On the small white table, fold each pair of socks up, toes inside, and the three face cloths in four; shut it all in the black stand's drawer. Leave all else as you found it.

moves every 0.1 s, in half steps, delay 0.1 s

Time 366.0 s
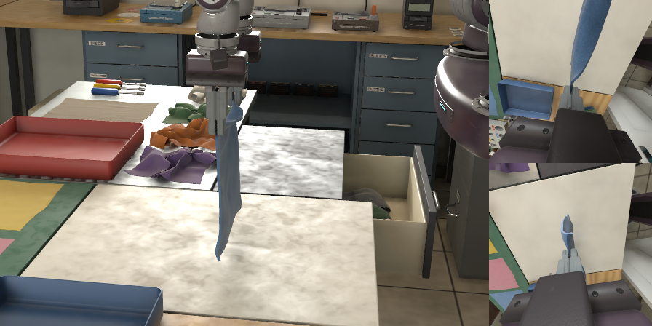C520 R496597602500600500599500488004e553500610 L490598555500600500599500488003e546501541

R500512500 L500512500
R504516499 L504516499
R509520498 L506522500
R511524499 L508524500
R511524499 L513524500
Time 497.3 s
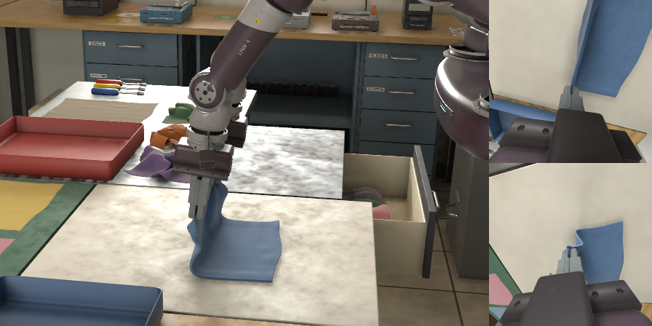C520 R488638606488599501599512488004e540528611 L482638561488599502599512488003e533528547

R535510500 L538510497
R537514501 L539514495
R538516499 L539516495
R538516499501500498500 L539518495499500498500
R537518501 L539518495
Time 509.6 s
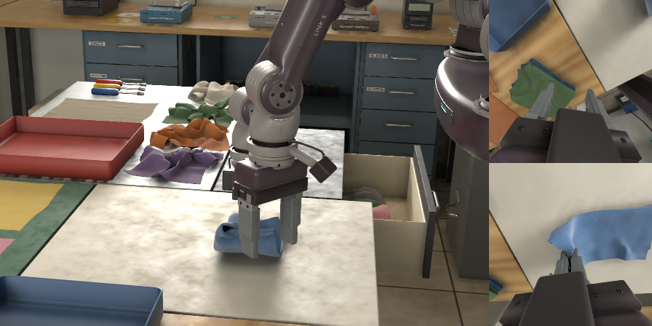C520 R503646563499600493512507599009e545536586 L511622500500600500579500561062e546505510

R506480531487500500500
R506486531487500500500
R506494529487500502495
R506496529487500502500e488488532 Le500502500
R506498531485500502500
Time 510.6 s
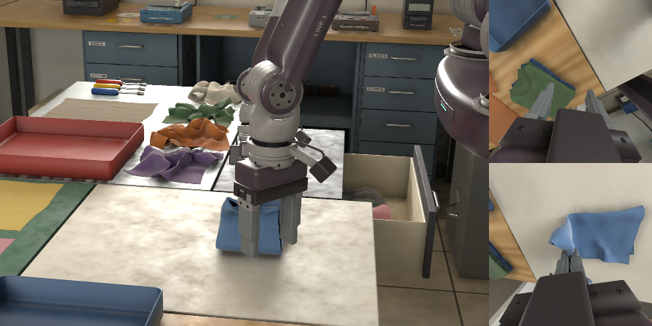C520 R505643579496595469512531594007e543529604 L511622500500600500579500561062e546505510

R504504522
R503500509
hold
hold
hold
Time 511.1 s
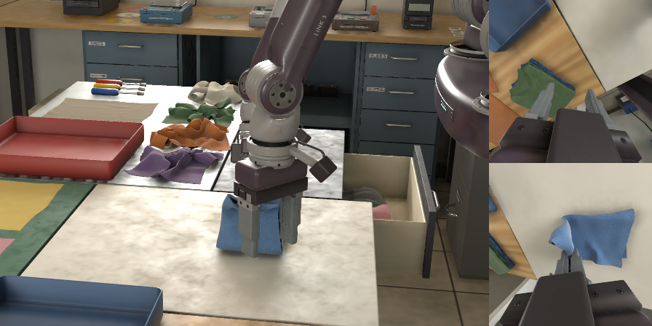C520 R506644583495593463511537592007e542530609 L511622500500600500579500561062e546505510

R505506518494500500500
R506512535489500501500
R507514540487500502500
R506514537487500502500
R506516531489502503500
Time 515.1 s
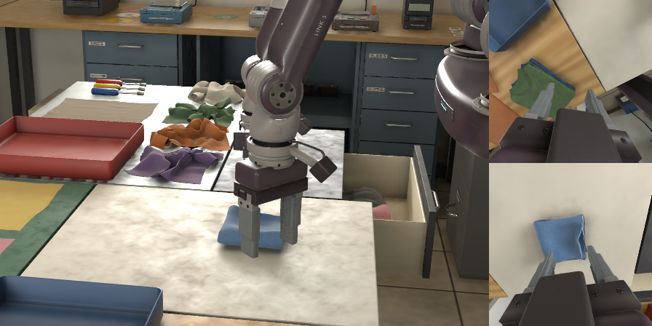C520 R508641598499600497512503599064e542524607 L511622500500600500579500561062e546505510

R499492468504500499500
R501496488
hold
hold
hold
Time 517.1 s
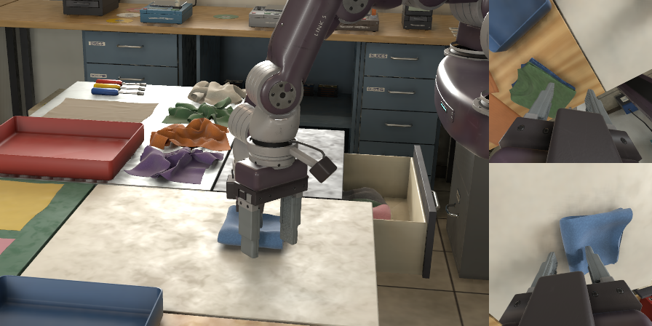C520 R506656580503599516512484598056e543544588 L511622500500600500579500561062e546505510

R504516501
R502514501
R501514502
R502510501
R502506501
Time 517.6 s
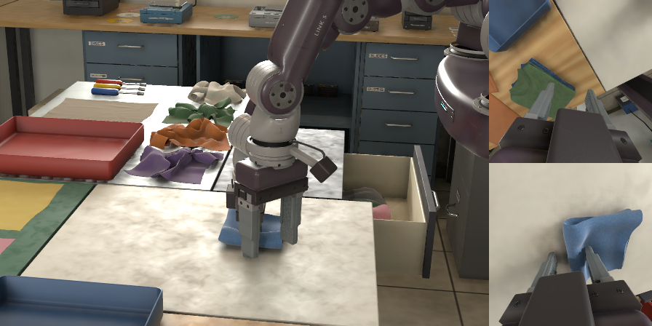C520 R505660580502599517512483598056e543548587 L511622500500600500579500561062e546505510

hold
hold
R503504505502500501500
R503504509504500499495
R503504511506500500500
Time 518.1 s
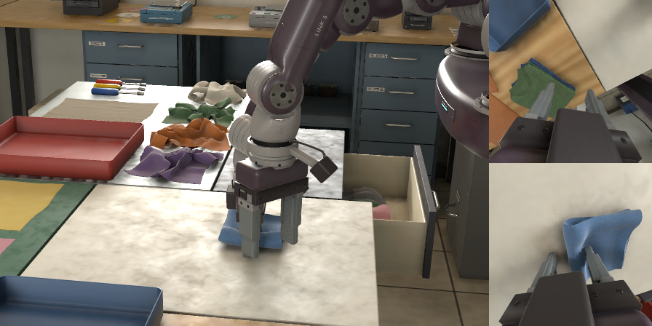C520 R505660580502598518512481598056e543549587 L512622500500600500579500561062e546505510

R502504513506500500495
R504504514509500498500
R504504514511500499495
R506504514513502498500
R504504516515502498495
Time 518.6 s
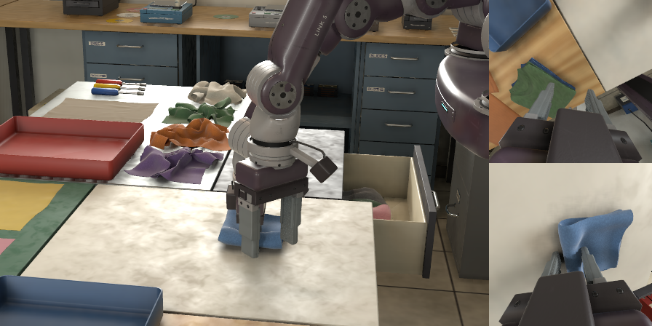C520 R506660582502597526511474596042e544550586 L512622500500600500579500561062e546505510

R506506516515500498500
R504504516513500498495
R504506516
R502504513504500499495
R503504511
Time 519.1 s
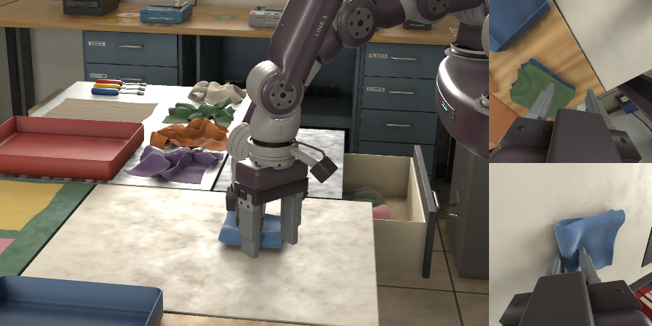C520 R506660584504594534511465593028e545554584 L512622500500600500579500561062e546505510

R504504507502500501495
hold
R503502503500500500495
hold
R503502503500502500495
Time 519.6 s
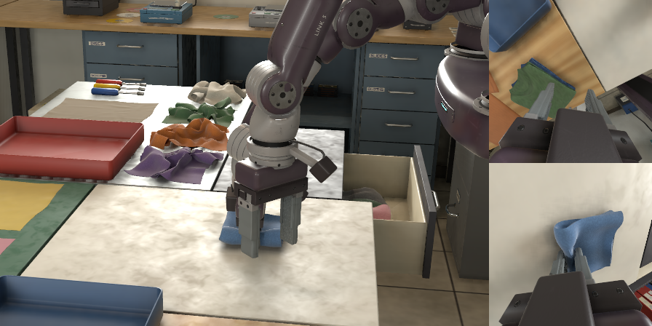C520 R506660585504593535511464593020e545554584 L511622500500600500579500561062e546505510

hold
R503504503500500500495
hold
hold
R505492506
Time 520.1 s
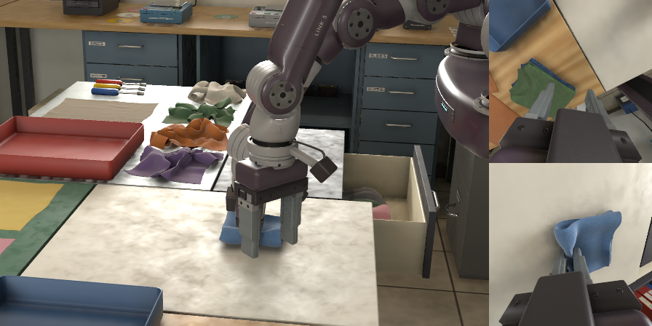C520 R506660585504593536511464593016e545554584 L511622500500600500579500561062e546505510

R504478507498500499495
R504472507498500499504
R506470508500500500504
R505468510500500500504
R503466511
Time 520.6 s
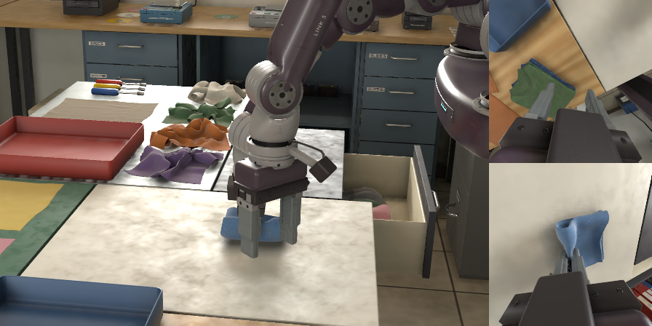C520 R507654586504593535511465593010e545548584 L511622500500600500579500561062e546505510

R505466512501500498504
R507466512
R506464514
R508464517
R509462517
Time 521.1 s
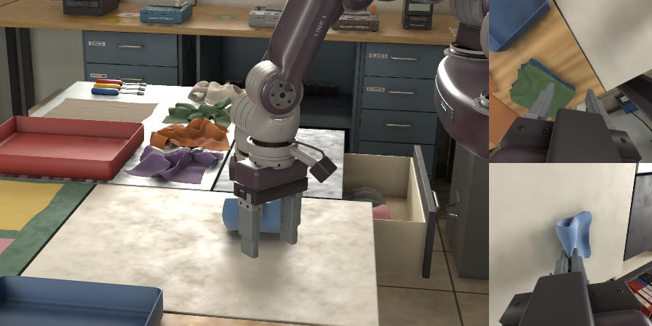C520 R507645589504593535511465593010e545539586 L511622500500600500579500561062e546505510

R513462520
R516462523
R517466528
R517468528
R518472530
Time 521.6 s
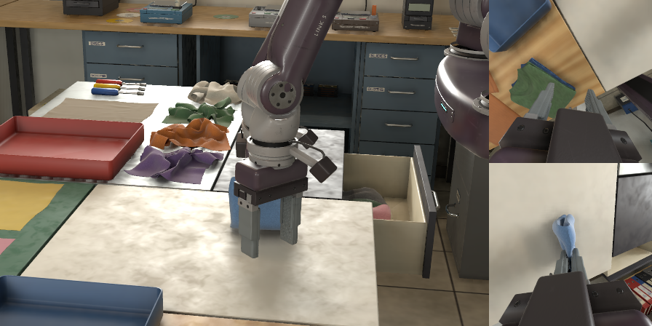C520 R510636595504594535511465593010e546528589 L511622500500600500579500561062e546505510

R521476533
R525480535
R532482541
R535484544
R540486547
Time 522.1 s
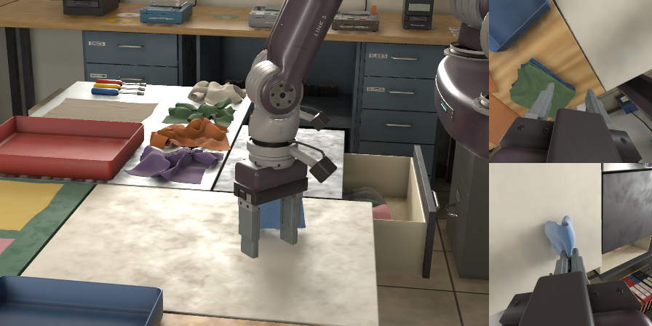C520 R517631604504594535511465593010e548519594 L511622500500600500579500561062e546505510

R544486550
R549488554
R549492554
R532496534
R513498512
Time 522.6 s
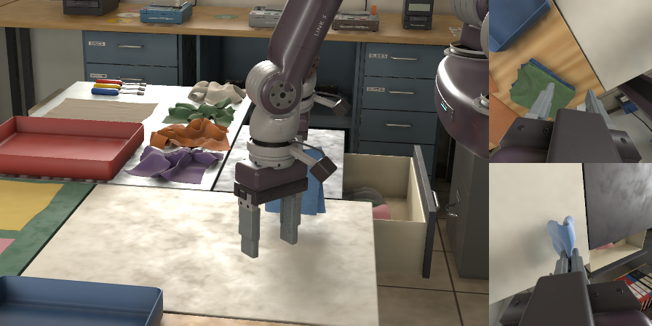C520 R528629617504594535511465593010e551511602 L511622500500600500579500561062e546505510

hold
hold
hold
hold
hold
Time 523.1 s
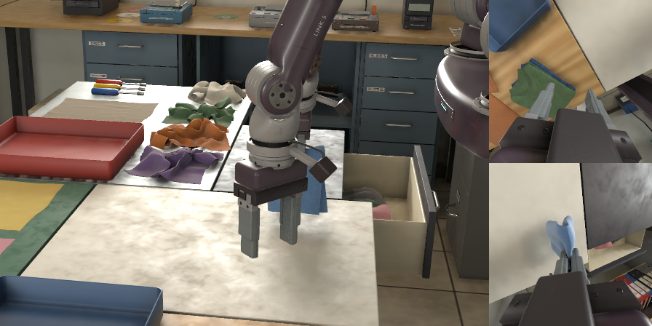C520 R528629617504593536511464593010e551511602 L511622500500600500579500561062e546505510

hold
hold
hold
hold
hold
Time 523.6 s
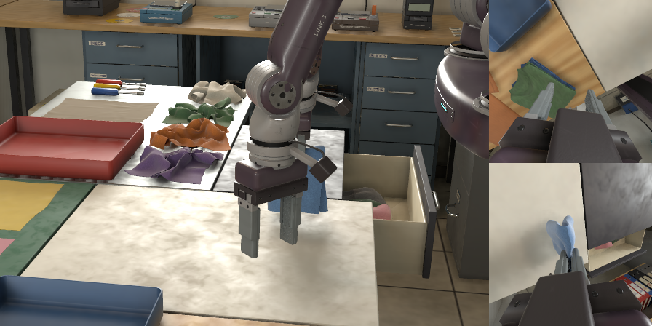C520 R528629617504593535511464593010e551511602 L511622500500600500579500561062e546505510

hold
hold
hold
hold
hold
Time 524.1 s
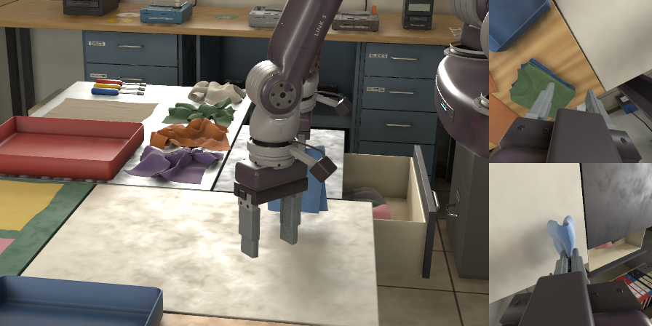C520 R528629617504593535511464593010e551511602 L511622500500600500579500561062e546505510

hold
hold
hold
hold
hold
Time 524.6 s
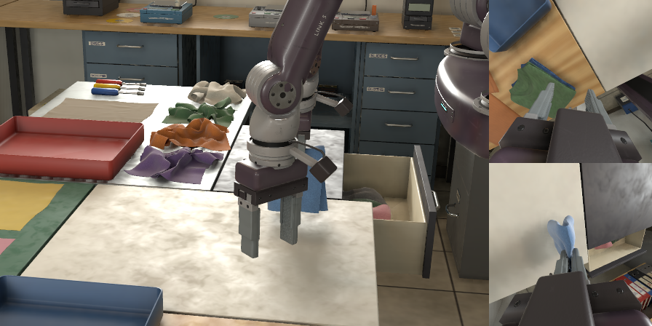C520 R528629617504593535511464593010e551511602 L511622500500600500579500561062e546505510

hold
hold
hold
hold
hold
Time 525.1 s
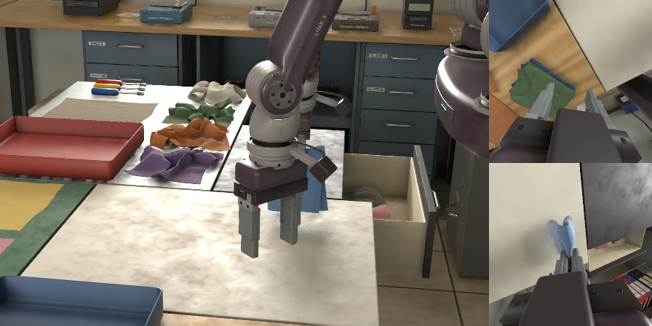C520 R528629617504593535511464593010e551511602 L511622500500600500579500561062e546505510

hold
R504496507487500502500
R507496512476500503500
R509494517472500504500
R513494519472500502500
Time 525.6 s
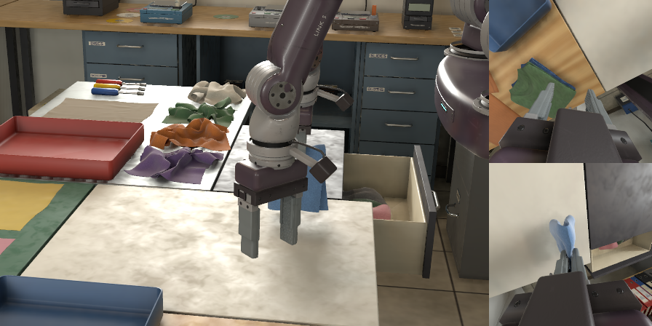C520 R529628618503597526511474596010e552509606 L511622500500600500579500561062e546505510

R515494519472502502500
R519496522476502503500
R520496525480500503500
R521496527483500501500
R523496530487500500500
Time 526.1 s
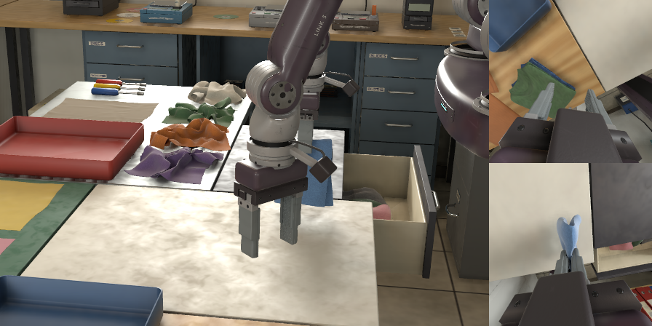C520 R533627624500600505512495599009e552503619 L511622500500600500579500561062e546505510

R524498532491500502500
R527498535
R532498539
R537498544
R542500548
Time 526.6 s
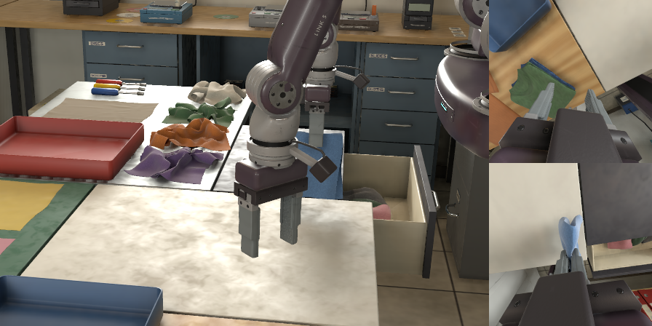C520 R540627633500600500513500599009e554502629 L511622500500600500579500561062e546505510

R545500551
R549500552
R553500555
R553500555
R553498555498500499500
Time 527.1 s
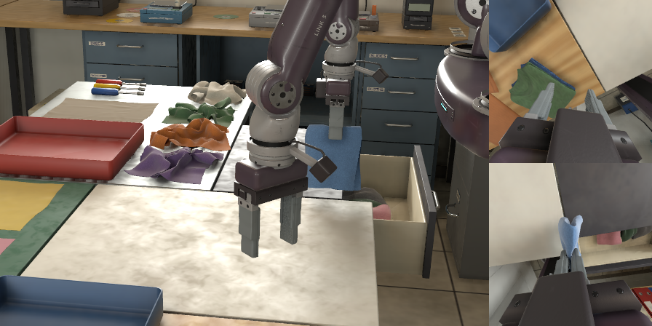C520 R552627647500600500512500599009e558501642 L511622500500600500579500561062e546505510

R549498554
R545498551
R542500550
R540500549
R538500547
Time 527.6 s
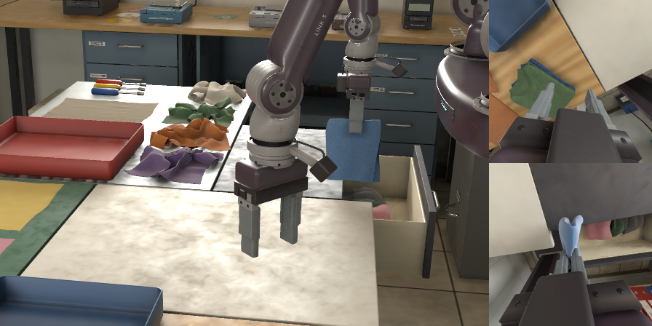C520 R564628661500600499513501599009e567501657 L511622500500600500579500561062e546505510

R538498549
R538500549
R540502547
R538502547
R536502546
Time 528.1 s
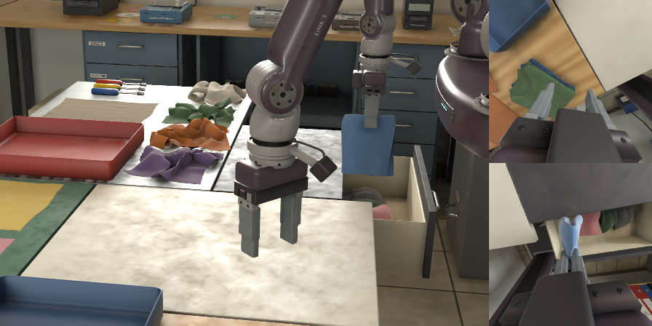C520 R575629673500600500513500599009e578502667 L511622500500600500579500561062e546505510

R533502545
R529504542
R525504541
R520506537
R515508534
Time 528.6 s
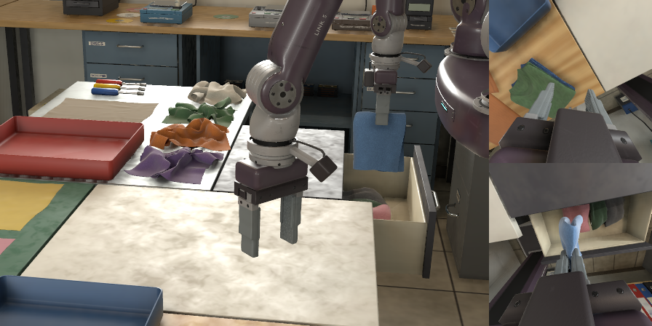C520 R583631684500600500513500599009e586504675 L511622500500600500579500561062e546505510

R508510529
R506512529
R505516526
R505520524499500502500
R506526523
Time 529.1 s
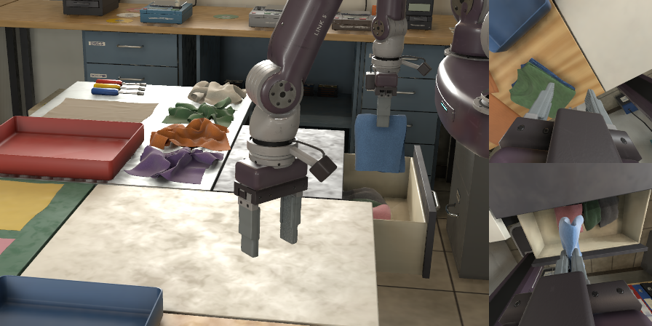C520 R585635692501600500513500599009e588508682 L511622500500600500579500561062e546505510

R506530521
R505532520
R503532518
R504534514
R503534509
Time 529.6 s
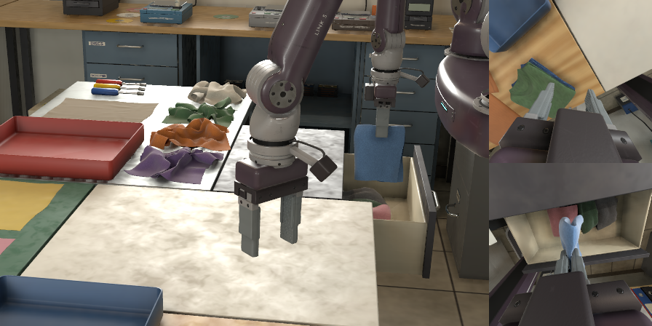C520 R586643697500600500512500599009e589516688 L511622500500600500579500561062e546505510

R502522507
Re506510487
Re506502485
Re507502483
Re506502485
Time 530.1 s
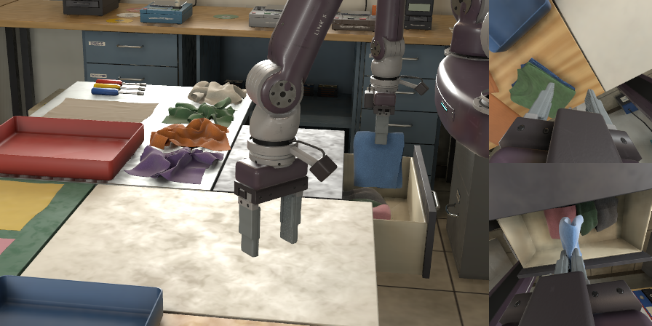C520 R586647699500600500513500599009e589521690 L511622500500600500579500561062e546505510

Re506502485
R501498496
Re505502485
Re506502485
Re506502485
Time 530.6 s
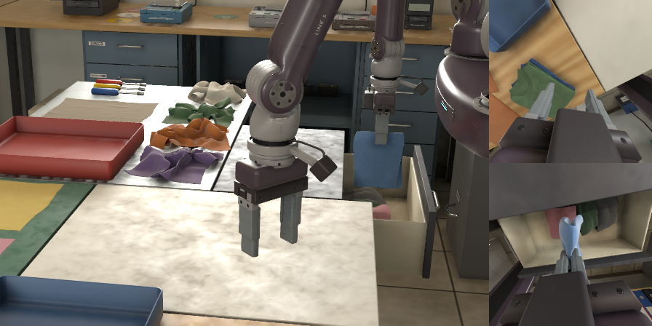C520 R586647698500600500513500599009e588521690 L511622500500600500579500561062e546505510

Re506502485
Re506502485
hold
hold
hold
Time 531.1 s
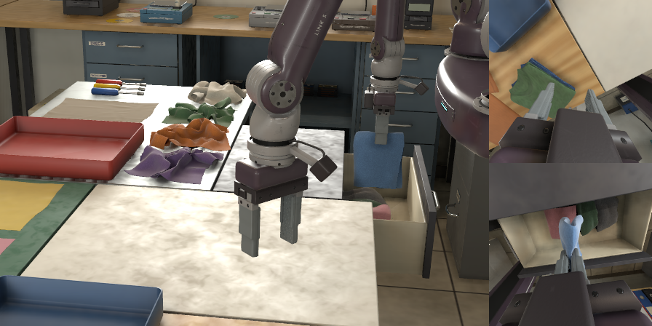C520 R586647698500600500513500599009e588521690 L511622500500600500579500561062e546505510

hold
R502508509
R503518520
R503524524
R504524522
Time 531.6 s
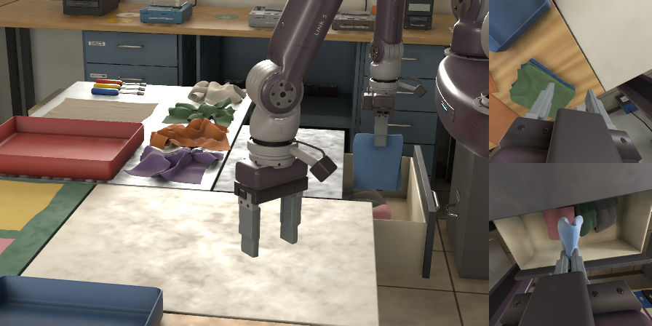C520 R586650701500600500512500599009e589523691 L511622500500600500579500561062e546505510

R503522520
R502520515
R499520510
R500520508
R498518506
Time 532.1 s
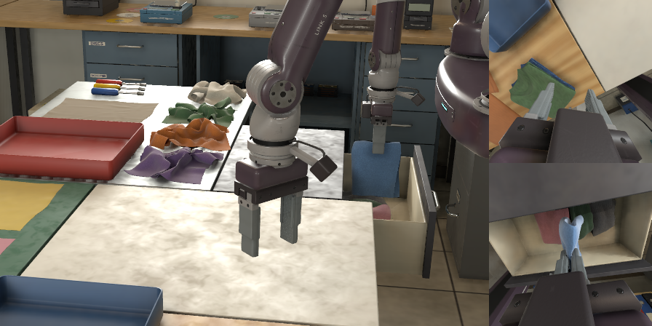C520 R586656706500600500512500599009e590530693 L512622500500600500579500561062e546505510

R499518504
R498518501
R498518499
R498518501
R500516500
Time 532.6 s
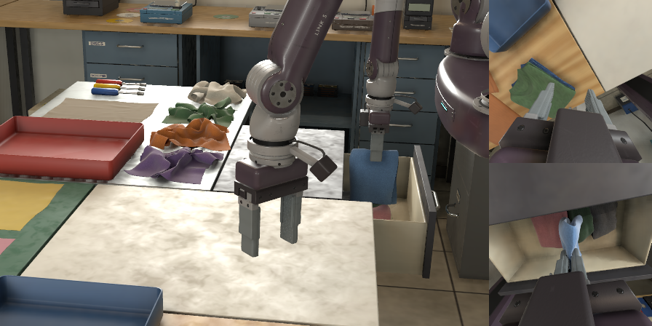C520 R585662707500600500513500599009e589536694 L511622500500600500579500561062e546505510

R499512496
R498508491
R498508485
R499508481
R497508480
